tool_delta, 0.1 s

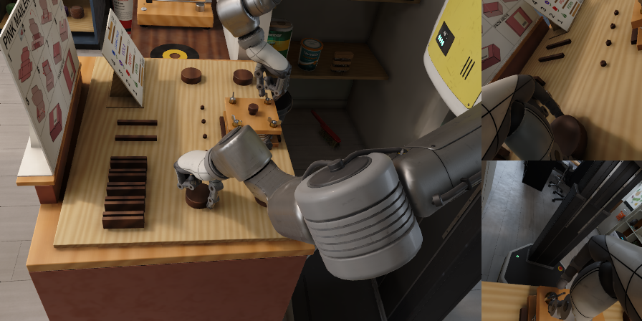R 147 634 924, 0 100 0, 94 0 -35, 9, tips 16 32 134, 17 68 136, 7 47 80, -11 44 71. L -15 704 626, 0 100 0, 78 0 -63, 37, tips 12 -11 134, 18 -80 135, 7 -49 67, -11 -46 60. Base. Camera 735, 8 69 72, 99 -11 0

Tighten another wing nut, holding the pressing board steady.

R500500512500500500501t500500500i500500500m500500500r500500500 L499500504500500499485t502469495i502525493m500500500r500500500 B500500500
